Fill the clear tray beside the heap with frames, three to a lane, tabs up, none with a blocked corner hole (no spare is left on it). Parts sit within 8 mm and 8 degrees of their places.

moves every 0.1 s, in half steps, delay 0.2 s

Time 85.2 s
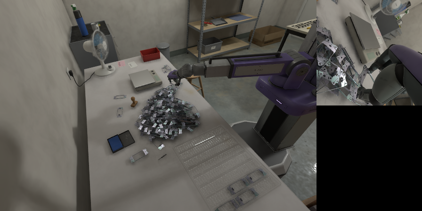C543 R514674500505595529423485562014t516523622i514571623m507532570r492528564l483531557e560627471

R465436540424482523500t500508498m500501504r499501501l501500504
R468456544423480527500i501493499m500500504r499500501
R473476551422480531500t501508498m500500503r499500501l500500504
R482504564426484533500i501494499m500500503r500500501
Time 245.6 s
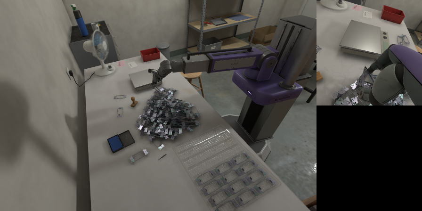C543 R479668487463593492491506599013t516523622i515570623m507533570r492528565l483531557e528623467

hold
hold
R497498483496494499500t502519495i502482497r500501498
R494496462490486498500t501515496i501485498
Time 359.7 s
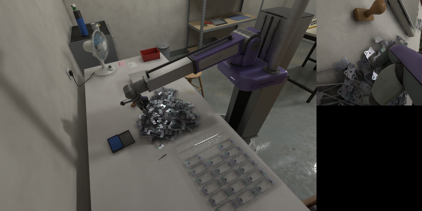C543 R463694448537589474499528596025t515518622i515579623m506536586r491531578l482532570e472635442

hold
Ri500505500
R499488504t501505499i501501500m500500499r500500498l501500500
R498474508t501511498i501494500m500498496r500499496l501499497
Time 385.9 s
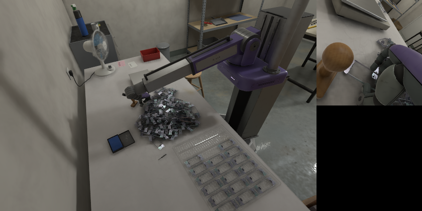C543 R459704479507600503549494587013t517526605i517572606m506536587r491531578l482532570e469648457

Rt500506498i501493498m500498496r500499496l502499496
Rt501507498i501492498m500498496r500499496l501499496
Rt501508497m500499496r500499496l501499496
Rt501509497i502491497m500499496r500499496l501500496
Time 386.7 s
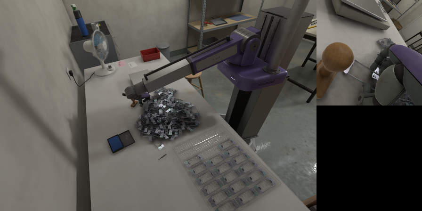C543 R459703479507600503549494587012t518525604i518571606m507532577r492529570l484530561e468648457

R500412500
R504396501i501490496m500500497r500500497l500501499
R506404499
R504424499
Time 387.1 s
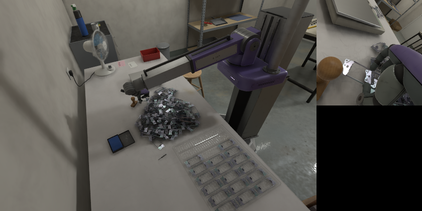C543 R458691479507600502549494587011t517525604i518571606m507531572r492528566l483531558e469635457

R502454500m500501499r500501498
R502478502
hold
R502498500
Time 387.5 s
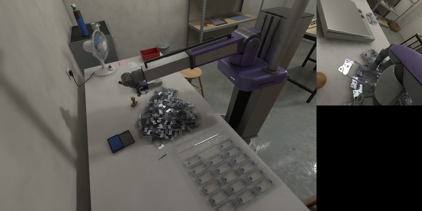C543 R459678479507600502549494587011t517525604i518571606m507532570r492528565l483531557e469625457

R502500500
hold
hold
R507498485500496500500t501510496i501489495r500500498
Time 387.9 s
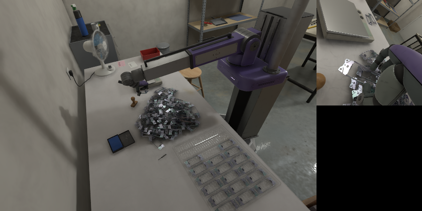C543 R459678479507600503549494587011t517525604i518571606m507532570r492529565l483531557e469626457

R516496463498494502500
R529494429497488504500
R541492404497484504500
R551492386497480504500
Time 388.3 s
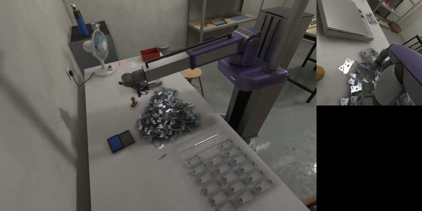C543 R461677472506600502545495589011t518525604i517571605m507532570r492529564l483531557e473625451

R558494381497480504500
R566496381497480504500
R571498386498480502500
R577500387496478501500
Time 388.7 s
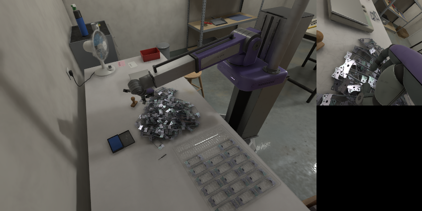C543 R471676449504600502533497594011t518525604i517571605m507532570r492529564l483531557e487624432

R580500390496478501500
R587502396496478501500
R592504403496478499500
R597508408496478499500
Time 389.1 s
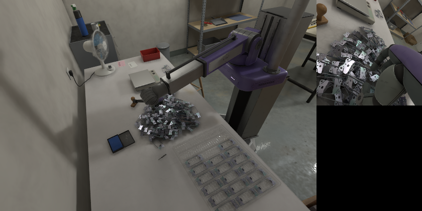C543 R484677430502600501521499598011t518525604i517571605m507532570r492529564l483531557e500623418

R600508413498478500500
R607510418498478500500
R610512423498478500500
R614514432498478498500
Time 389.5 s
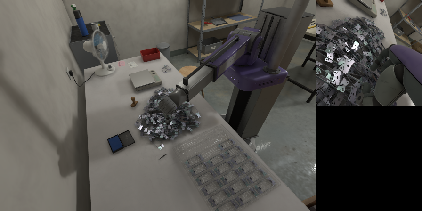C543 R506679410502600500504500600011t518525604i517571605m507532570r492529564l483531557e525625399

R619518437498478498500
R624520446499478496500
R624522453499476496500t499510496
R627524461501476496500
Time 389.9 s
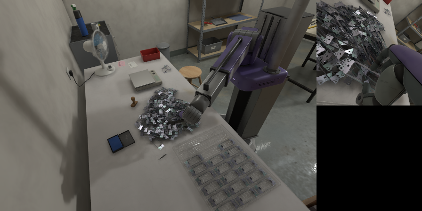C543 R528682397502600500489500599011t518525604i517571605m507532570r492529564l483531557e548628390

R629526470501476496500
R631528481503478495500
R629532490503478495500
R625534500505478495500
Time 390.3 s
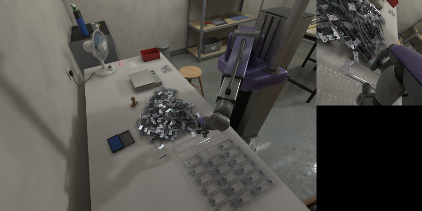C543 R553688390504600502473499596011t517525604i517571605m507532570r492529564l483531557e572632386

R615532508505478495500
R592526511505482495500
R563518509503488496500
R531510507
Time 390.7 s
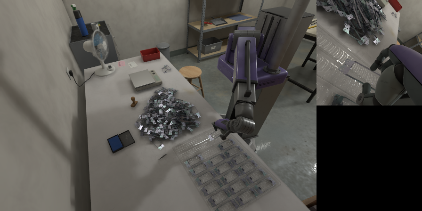C543 R573693390505600506461497592011t517525604i517571605m507532570r492529564l483531557e589636386

hold
R500498502500500498500
hold
hold
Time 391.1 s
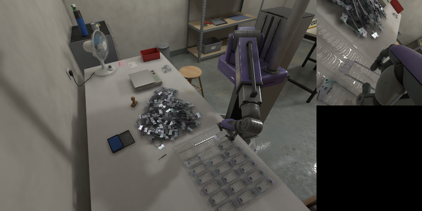C543 R579695391506600507458496590011t517525604i517571605m507532570r492529564l483531557e597638388

R498508502
R496520501
R496530501
R497534504
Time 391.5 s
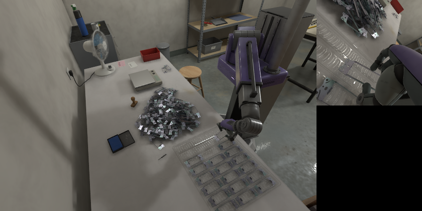C543 R579697391506600507457496590011t517525604i517571605m507532570r492529564l483531557e597640388

R499526504500498500500
R502518502
hold
R500502502
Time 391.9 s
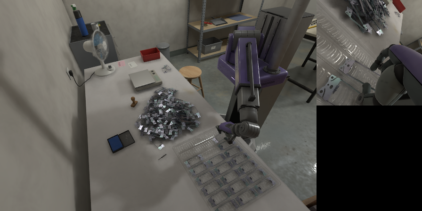C543 R579702392506600508457496590011t517525604i517571605m507532570r492529564l483531557e596644387

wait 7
R498498502t499505499i501494498r500500499
Rt499500500i500499500r500500501
R500496502t500499500i500501500r499500500
Rr500500499
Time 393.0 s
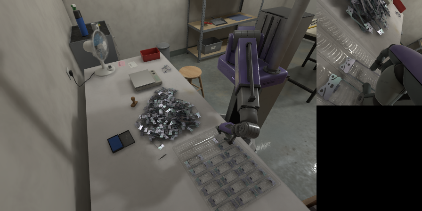C543 R579703392506600508457496590012t517525604i517571606m507532570r493529564l483531557e596645388

R500494502t501498500i500502500r500500499
R500494502t500496501i500504500m500501507r500500503l500500502
R500486502t499495502i499505500m500501511r500499506l499500509
R498476502t499496501m500502511r499502509l500500506
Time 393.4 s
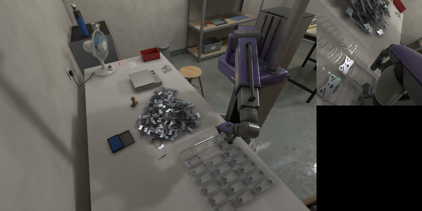C543 R579702392506600508457496590014t517524604i517572606m507533570r493529565l483531557e596644388

R483460505498504500500m500503508r499502507l500501509
R464450507496508501500m500503506r499501504l500501506
R432446512491514502500r500501503l500501506
R406454519489520504500m500501503r500501502l500501502
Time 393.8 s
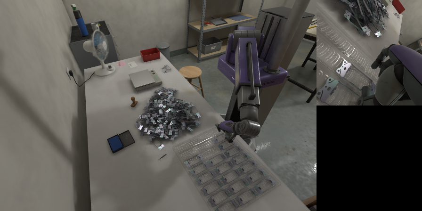C543 R577697392507600507458497591022t516519606i516577606m507535583r492530574l483531566e593638389

R384460529487524505500r500501502l500501502
R378466536484526507500l500501502
R376468545486526507500
R378470554488526508500
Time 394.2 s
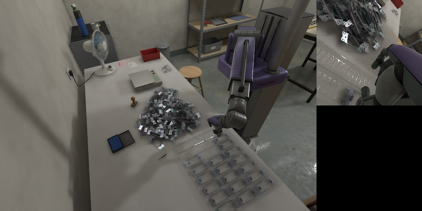C543 R559688396505600499470503595022t516519606i516577606m507536587r492531578l482532569e575630395

R382474563488524508500
R387476570490524510500
R391478579492524511500
R396480586492526511500
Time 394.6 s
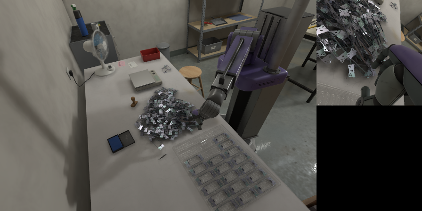C543 R538683404501600490485510598022t516519606i516577606m507536587r492531579l482532570e560626403

R401480592492524511500
R408482597494524509500
R415486603496524509500
R418488609496524509500
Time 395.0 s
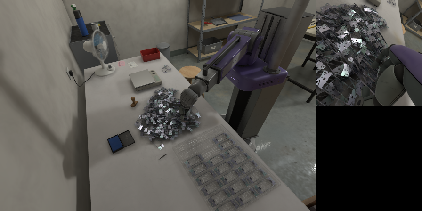C543 R516679422492598484502516599022t516519606i516577606m507536587r492531579l482532570e539621421

R425488613496524509500
R433490617496524509500
R440492620498524508500
R445494625498524508500
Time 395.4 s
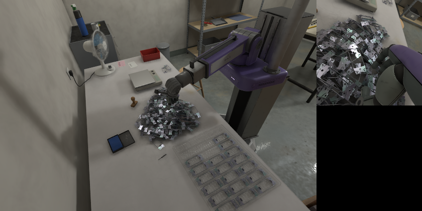C543 R502677440486598483515519597022t516519606i516577606m507536587r492531579l482532570e529619434

R453496627500524508500
R458498630500524508500
R466498632501524506500
R474500633501522506500
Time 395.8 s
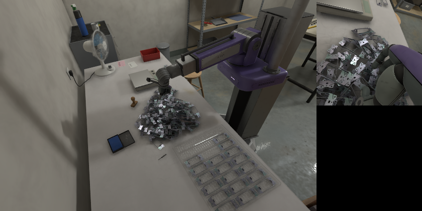C543 R490675466478596484531522592022t516519606i516577606m507536587r492531579l482532570e518618458

R482502635501524506500
R488504634501524506500
R496506634501524504500
R504508636503522505500
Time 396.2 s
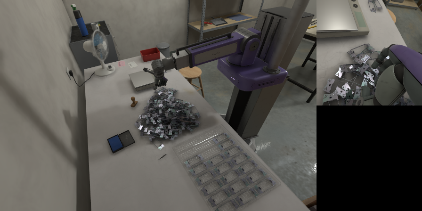C543 R485675491472595487544524587022t516519606i516577606m507536587r492531579l482532570e514618478

R510508637503522505500
R516510636503522505500
R523510634502524502500
R530512629502524502500
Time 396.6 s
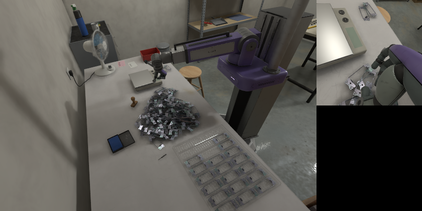C543 R485677517468594492555525579022t516519606i516577606m507536587r492531579l482532570e514620499

R538514629504524503500
R545516628504522501500
R552518623504522501500
R556520620502522500500
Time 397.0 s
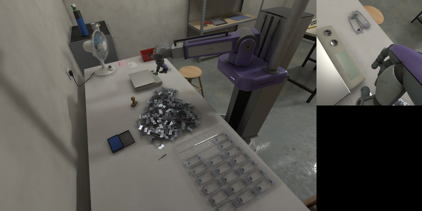C543 R491679542465594498566526570022t516519606i516577606m507536587r492531579l482532570e518622518

R564522616502522500500
R568522614502522500500
R571522607502522498500
R570522596502520498500
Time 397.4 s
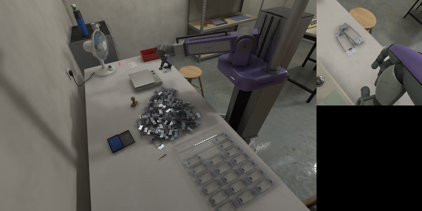C543 R502683565465594503575526560022t516519606i516577606m507536587r492531579l482532570e525625537

R558518574502516498500
R541512549502512500500
R521506525
hold
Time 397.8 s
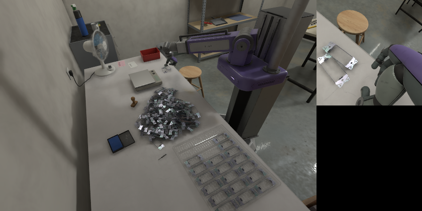C543 R514687582466594508582526551022t516519606i516577606m507536587r492531579l482532570e532628549

hold
hold
hold
hold
hold
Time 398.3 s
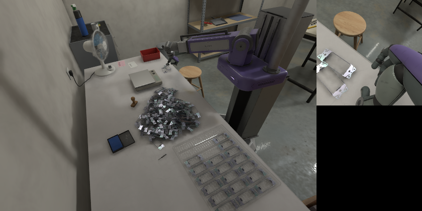C543 R516687584466594509583525550022t516519606i516577606m507536587r492531579l482532570e532629550

R500500498
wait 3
Rt500499501i500501501
Rt501496505i499507508
Rt502486513i498517513
Rt499478514i499521511
Rt496476510i501516505
Rt499484504i501507501
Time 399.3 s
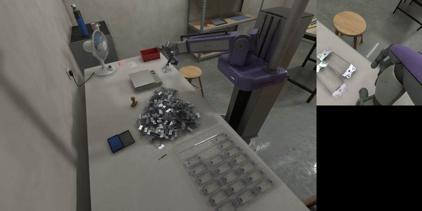C543 R516687584466594509583525550037t518511615i515589617m507536587r492531579l482532570e532629550

Ri501505500
hold
Rt499499500
R500500502500500498500t499504500i500498501
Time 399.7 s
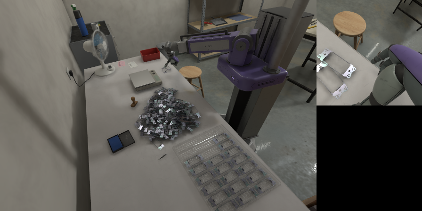C543 R516687584466594509583525550064t516491622i516602619m507536587r492531579l482532570e532629550

R497500505499500496500t499508500i500494502
R493502515497500493500t499511500i499491503
R489504522494500491500t499511500i499490503
R486506530492502488500t499511500i499490502
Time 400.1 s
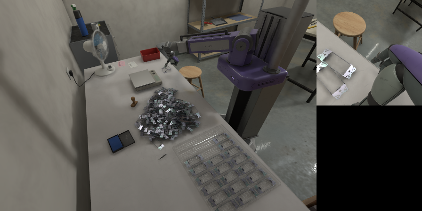C543 R516688585468594509584524549057t516496622i516599620m507536587r492531579l482532570e531629551

R483506533491502486500t500511500i500490502
R482506535491502484500t500509500i500489501
R482506535491500484500t500507500i500489501
R482506535491500484500t500505500i500489500
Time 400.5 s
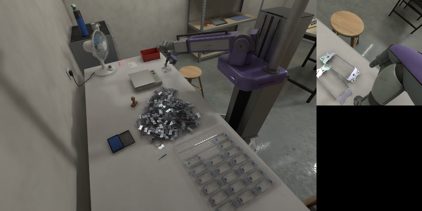C543 R513689590475597504586520548037t515509622i515587623m507536587r492531579l482532570e523630560

R484506536489502483500t500504500i500490500
R484508536489502483500t500505500i500494500
R484508536489502483500t500507500
R484508536487502483500t500498500i500497500
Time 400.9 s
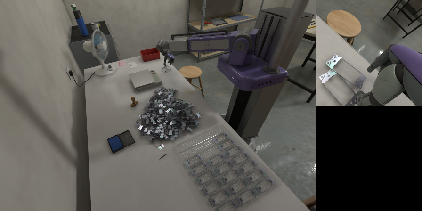C543 R511690596485599498588514546025t515516622i515574623m507536587r492531579l482532570e516632567

R486508536487502483500t501504499i501492499m500499498r500500498l500500499
R486508538485502483500t500498500i500500499m499500500r500500499l500500501
R486508536485502483500t500503500i500503500l500500501
R487508534485502485500t500502500i500502500m500500501
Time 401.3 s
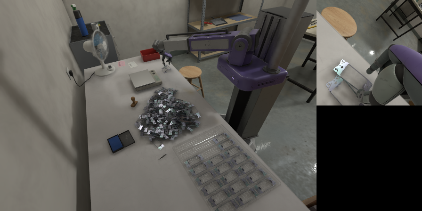C543 R508692604498599489590507544017t515520622i516567623m507536586r492531578l482532570e504635581

R487508532487502485500t501509498i501493499m500499498r500499498l501500499
R490506527488502487500t500502500i500501500m501500500r499500500l501500500
R492504521490502490500t500504499i499500500
R496502511t500508498i500495499m500499497r500499497l501500498
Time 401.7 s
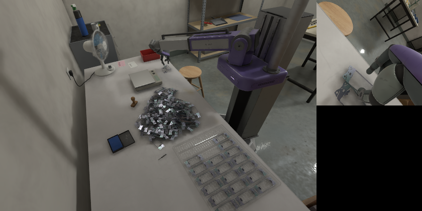C543 R506694610508597479591502542012t516525621i516566622m506536586r492531578l482532570e496639592

Rt500501500i500502500m499500500r501500500l500500501
Rt500497501i500504501
R502498498m500501502r500501501
hold
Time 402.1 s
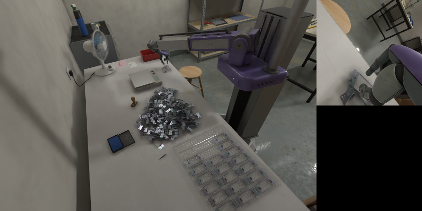C543 R505695612511596475591500541008t515528621i516567622m506536585r492531577l482532569e495640595

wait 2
Rt500498500i500501500
Rt500495500i500505500
Rt500494500i500506500
hold
